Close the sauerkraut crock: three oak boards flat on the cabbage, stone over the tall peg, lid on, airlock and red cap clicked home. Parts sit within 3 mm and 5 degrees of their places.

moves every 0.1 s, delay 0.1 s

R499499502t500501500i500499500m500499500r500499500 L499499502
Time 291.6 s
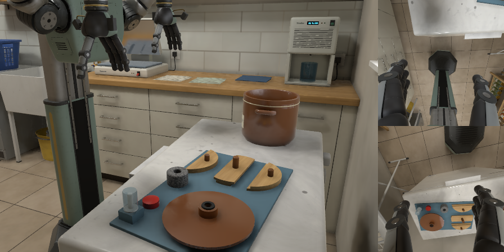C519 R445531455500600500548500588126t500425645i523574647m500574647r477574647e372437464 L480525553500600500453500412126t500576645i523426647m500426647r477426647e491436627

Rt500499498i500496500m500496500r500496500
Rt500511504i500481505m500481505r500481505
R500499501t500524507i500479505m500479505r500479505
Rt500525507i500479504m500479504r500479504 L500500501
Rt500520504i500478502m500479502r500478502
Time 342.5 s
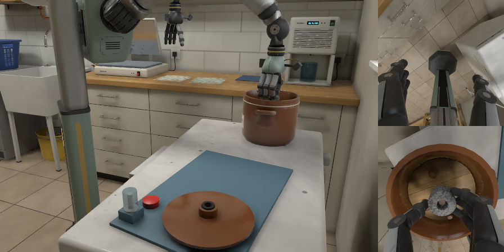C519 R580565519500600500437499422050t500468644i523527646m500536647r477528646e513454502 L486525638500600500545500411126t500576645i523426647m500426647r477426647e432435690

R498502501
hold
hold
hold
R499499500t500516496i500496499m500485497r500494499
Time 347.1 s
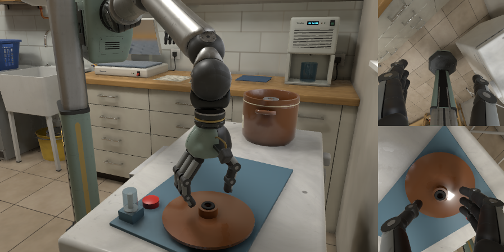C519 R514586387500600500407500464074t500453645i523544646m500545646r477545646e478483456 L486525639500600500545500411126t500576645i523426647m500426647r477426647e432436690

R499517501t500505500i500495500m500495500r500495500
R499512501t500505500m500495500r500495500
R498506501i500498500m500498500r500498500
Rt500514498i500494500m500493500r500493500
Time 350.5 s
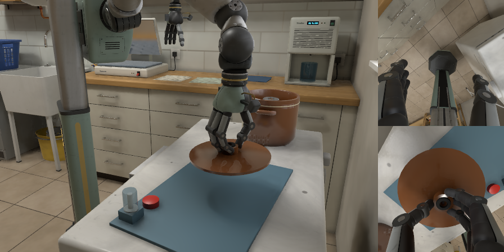C519 R531570422500600500411500454035t500478643i523516644m500530647r477518645e475460461 L486525638500600500545500411126t500576645i523426647m500426647r477426647e432435690

R524474551500493500500
R524474550501493500500
R524475551501493500500
R523476551501493500500
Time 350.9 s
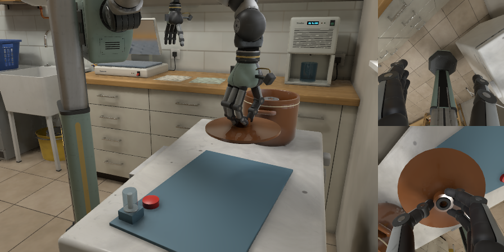C519 R542560444500600500417500444035t500478643i523516644m500530647r477518645e477452467 L486525638500600500545500411126t500576645i523426647m500426647r477426647e432435690

R524476551501493499500
R524478551500493499500t500525489
R525480552500493500500
R525484553500493500500
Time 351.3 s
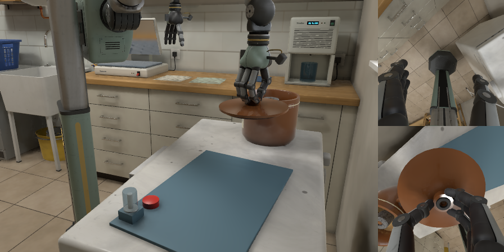C519 R553552466500600499423500436035t500478643i523516644m500530647r477518645e482447473 L486525638500600500545500411126t500576645i523426647m500426647r477426647e432435690

R525487555501493500500
R526489554501493500500
R526491554501493500500
R525494553500494499500
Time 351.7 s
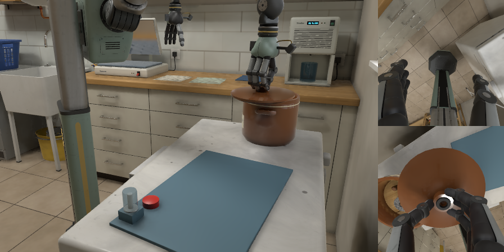C519 R563548487499600500430499429035t500478643i523516644m500530647r477518645e492444482 L486525638500600500545500411126t500576645i523426647m500426647r477426647e432435690

R524496552500494499500
R521496546501495500500
R518496539501497500500
R514497531
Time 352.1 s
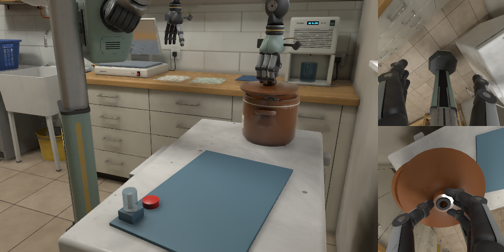C519 R575547511499600500437499423035t500478643i523516644m500530647r477518645e503444496 L486525639500600500545500411126t500576645i523426647m500426647r477426647e432435690

R509497523
R505496514500500499500e509507508
Re505506502
hold
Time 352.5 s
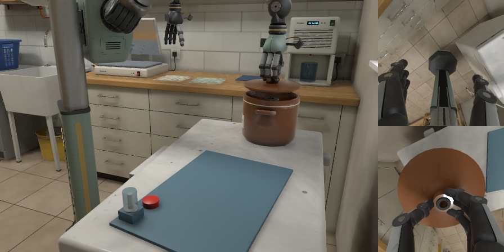C519 R579547520500600500437500422035t500478643i523516644m500530647r477518645e508445503 L486525639500600500545500411126t500576645i523426647m500426647r477426647e432435690

R498496500
hold
hold
R499501501499500501500
R499505501498500503500
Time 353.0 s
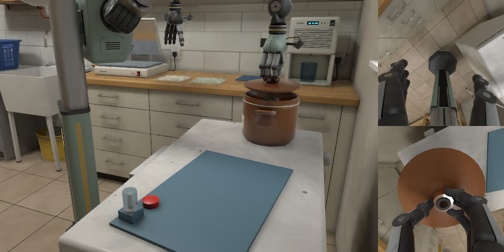C519 R579547520500600500437500422035t500478643i523516644m500530647r477518645e508446502 L486525638500600500545500411126t500576645i523426647m500426647r477426647e432435690

R498507501t500525490m500472491r500489496e511511506
R498507501e508512499
R498506499
R497504500
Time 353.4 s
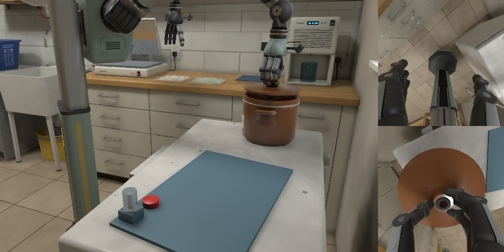C519 R580551520497600498437497422035t500478644i523516644m500530647r477518645e511449503 L487525639500600500545500411126t500576645i523426647m500426647r477426647e432435690

R497503501
R498502501
R499502501
R499501501
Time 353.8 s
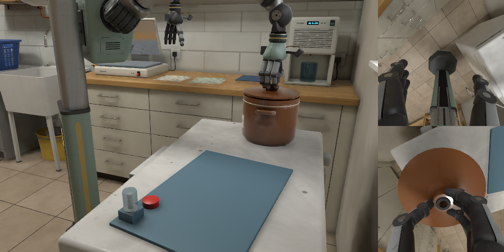C519 R579554520497600498437497422035t500477644i523516644m500530647r477517645e512451503 L486525638500600500545500411126t500576645i523426647m500426647r477426647e432435690

R498499500
hold
hold
hold
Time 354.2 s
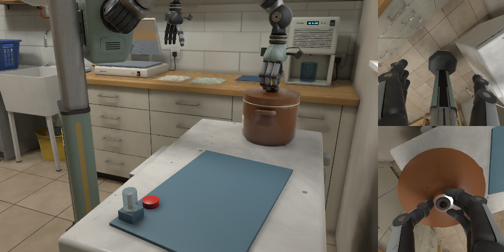C519 R580555520497600498437497422035t500478644i523516644m500530647r477518645e512451503 L486525638500600500545500411126t500576645i523426647m500426647r477426647e432435690

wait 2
R498499501t500517494i500498500m500478494r500496499
Rt500505502i500519506m500491500r500512504
Rt500477507i500551505m500512504r500553503
Rt500454503i500574491m500533502r500569494
Rt500451499i500562485m500538499r500570481
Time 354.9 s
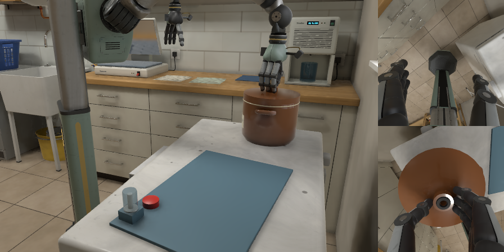C519 R579555520497600498437497422047t500470649i523545652m500535650r477545651e512451503 L486525638500600500545500411126t500576645i523426647m500426647r477426647e432435690

Rt500464496i500535485
Rt500481495i500515491m500518496
Rt500491497i500511492
Rt500493497r500504497
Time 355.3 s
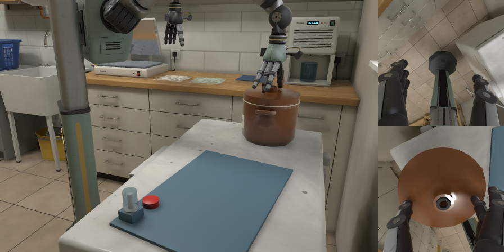C519 R579556520497600498437497422125t500429647i523594636m500571648r477600632e512452503 L486525638500600500545500411126t500576645i523426647m500426647r477426647e432435690

R497493499t500500498i500507494m500497499
R495484496t500505499m500492500
R489479489t500509500i500502498m500490500
R481480480500501500500t500510500m500490500
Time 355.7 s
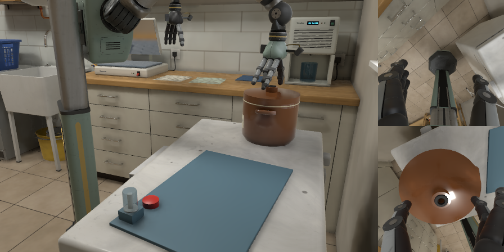C519 R578552518497600498437497422120t500430645i523602629m500568647r477602629e511450502 L486525639500600500545500411126t500576645i523426647m500426647r477426647e432435690

R472484471500503500500t500510500m500489500
R465488461500506500500t500508499m500490499
R461492455500508500500t500506499m500489499
R458497453500511500500t500506500m500489500
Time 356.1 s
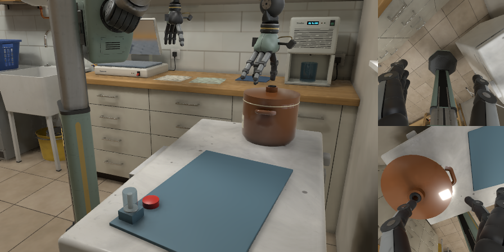C519 R566546504497600499432497427097t500440645i523603629m500555647r477603629e500446490 L486525638500600500545500411126t500576645i523426647m500426647r477426647e432435690

R458502454499512500500t500507500m500489500
R459506455499513500500t500508500m500489500
R458508454499513500500t500509500m500488500
R458511454500513500500t500509500m500495500
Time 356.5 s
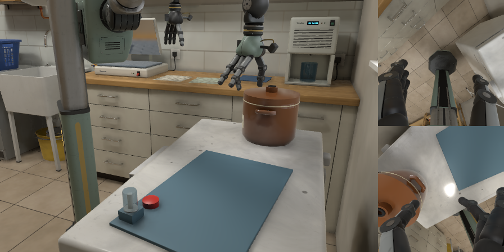C519 R551547486498600499421498438080t500446645i523603629m500544646r477603629e483449472 L486525638500600500545500411126t500576645i523426647m500426647r477426647e432436690

R459513455500513500500t500509500m500495500
R459514454499513500500t500509500m500497500
R458514454499513500500t500509500
R459514455499513500500t500499500m500498500
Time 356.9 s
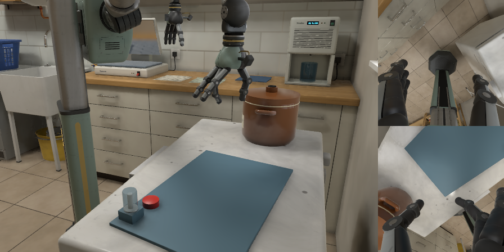C519 R534553465498600500411498455064t500455645i523603629m500537647r477603629e466450464 L486525638500600500545500411126t500576645i523426647m500426647r477426647e432436690

R459514455500513500500t500506499i500498502m500486498r500498502
R459514454500513500500t500501500i500500501m500499500r500499500
R460514454499513499500t500505499m500502500r500500499
R459515454499513499500t500503500r500501499
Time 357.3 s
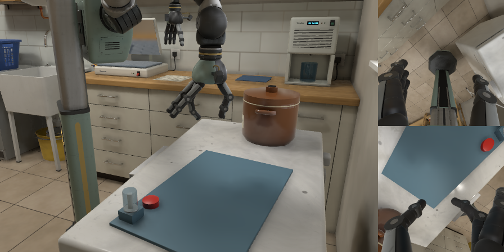C519 R515561442499600501403499476052t500460645i523603629m500530646r477601630e454449461 L486525638500600500545500411126t500576645i523426647m500426647r477426647e432436690

R459514455499513500500t500503500
R459514455500513500500i500502498e486510493
R460514455500513499500i500502498e486513492
R460515455499512499500e490514493
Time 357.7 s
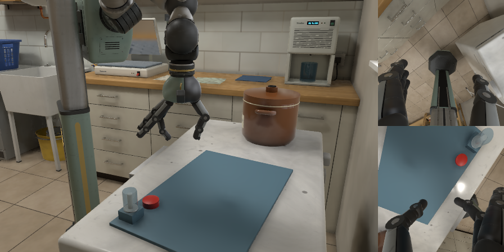C519 R497568422500600501400500495054t500463645i523601631m500535646r477603629e446452459 L486525638500600500545500411126t500576645i523426647m500426647r477426647e432435690

R460515455499512500500e493516493
R462513457499510500500e496518492
R465512461499508500500i500503497
R469510466499505500500
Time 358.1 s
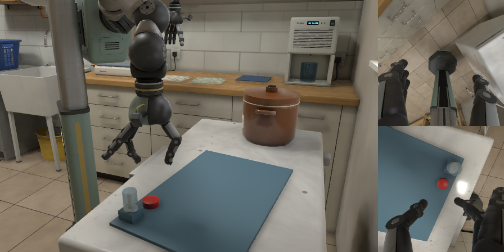C519 R481575402500600500401500512054t500463645i523601631m500535646r477603629e442459455 L486525638500600500545500411126t500576645i523426647m500426647r477426647e432436690

R475508473499503500500
R482506481
R488503489
R494500496
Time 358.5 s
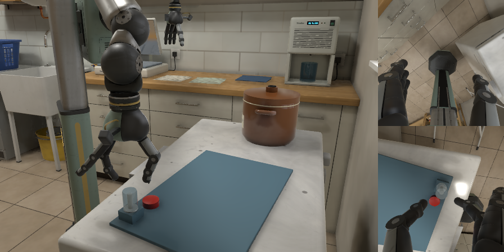C519 R472578391500600500401500516054t500463645i523601631m500535646r477603629e443465453 L486525638500600500545500411126t500576645i523426647m500426647r477426647e432436690

R498499499500500500500
hold
hold
R499509501t500503500i500502498m500497500
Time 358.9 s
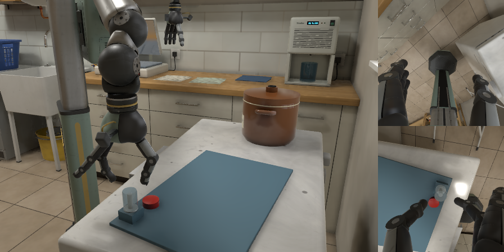C519 R471578390500600500401500516054t500463645i523601631m500535646r477603629e443466453 L486525639500600500545500411126t500576645i523426647m500426647r477426647e432436690

R499518501t500504500m500494500r500499501
R500524501t500514498i500499501m500480496r500495504
R500526501t500502500i500502498m500499500r500500501
R499522501i500503497r500501499
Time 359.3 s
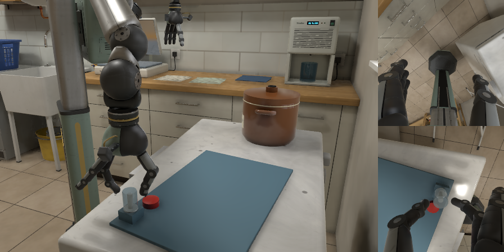C519 R472587390500600500401500516037t500470644i523599632m500524645r477600631e444470451 L486525638500600500545500411126t500576645i523426647m500426647r477426647e432436690

R499517501
R498508500i500504496
hold
Ri500503498
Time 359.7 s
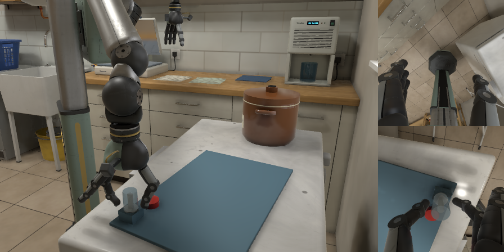C519 R472593390500600500401500516046t500467645i523600632m500531646r477602629e446475450 L486525638500600500545500411126t500576645i523426647m500426647r477426647e432436690

hold
R499499501t500502500m500499500
Rt500505500m500495500
Rt500509500m500492500
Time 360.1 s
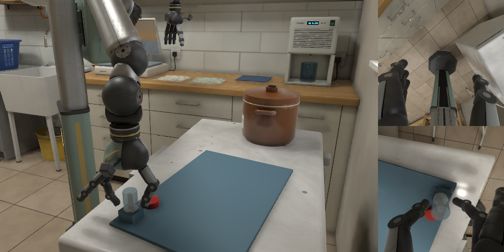C519 R472593391500600500401500516046t500468645i523602630m500531646r477602629e446475450 L486525638500600500545500411126t500576645i523426647m500426647r477426647e432436690

Rt500511500m500489500
Rt500512500m500489500
Rt500511500m500489500
Rt500506498i500499501m500491497r500499501
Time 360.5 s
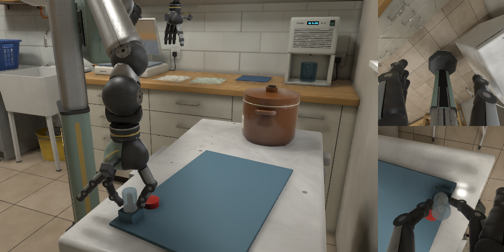C519 R472593390500600500401500516027t500477645i523602629m500522647r477602629e446475450 L486525638500600500545500411126t500576645i523426647m500426647r477426647e432436690

Rt500518492i500495504m500471486r500495504
Rt500529484i500494505m500456472r500494505
Rt500532482i500494505m500454469r500494505
Rt500534482i500494505m500452469r500494505
Ri500494505r500494505
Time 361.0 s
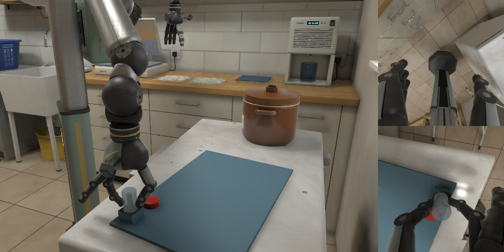C519 R472593390500600500401500516024t500479644i523597634m500521646r477597633e446475450 L486525638500600500545500411126t500576645i523426647m500426647r477426647e432436690

Rt500532483i500493505r500493505
Ri500493504m500452468r500493504
Ri500496503r500494504
Ri500495503r500494504
